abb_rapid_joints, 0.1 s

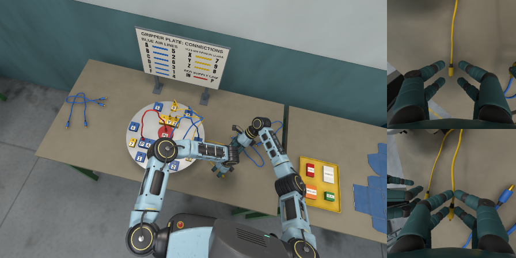R joints 60 15 -56 47 83 -95 47, 528 -91 850, -33 41 -85, 85 -27 -46, 0, tips 18 -3 130, 19 12 130, -19 11 130, -19 -11 130. L joints 91 5 -114 88 92 -67 -138, 415 -39 846, 0 1 -100, 76 -65 -1, 23, tips 19 20 131, 19 -19 131, -19 -20 131, -19 20 131. Torso joints 704. Base. Camera 110 141 1939, 42 -1 -91, 13 -99 7
T_ROB_R: MoveAbsJ [60.4,15.0,-56.5,46.9,83.4,-95.0,46.5], vmax, fine, tool0;
T_ROB_R: g_MoveTo 0.0;
T_ROB_R: Set_thumb [18.2,-3.5,130.4];
T_ROB_R: Set_index [18.6,12.0,129.9];
T_ROB_R: Set_middle [-18.6,11.4,129.9];
T_ROB_R: Set_ring [-18.6,-11.3,129.6];
T_ROB_L: MoveAbsJ [91.3,4.9,-113.5,87.8,92.0,-67.1,-138.1], vmax, fine, tool0;
T_ROB_L: g_MoveTo 23.0;
T_ROB_L: Set_thumb [18.7,19.8,130.9];
T_ROB_L: Set_index [18.6,-19.5,131.1];
T_ROB_L: Set_middle [-18.6,-20.1,130.8];
T_ROB_L: Set_ring [-18.6,19.7,131.1];
Set_torso [704.2];
Set_base [0.0,0.0,0.0];

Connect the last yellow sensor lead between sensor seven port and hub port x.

T_ROB_R: MoveAbsJ [60.4,15.0,-56.4,46.9,83.4,-95.1,46.6], vmax, fine, tool0;
T_ROB_R: g_MoveTo 0.3;
T_ROB_R: Set_thumb [18.3,18.2,117.2];
T_ROB_R: Set_index [18.6,-19.0,110.7];
T_ROB_R: Set_middle [-18.6,-18.8,111.4];
T_ROB_R: Set_ring [-18.6,18.3,111.1];
T_ROB_L: MoveAbsJ [90.2,5.0,-114.0,87.4,91.1,-65.8,-139.2], vmax, fine, tool0;
T_ROB_L: g_MoveTo 23.6;
T_ROB_L: Set_index [18.6,-20.1,131.1];
Set_base [-0.1,0.1,0.0];
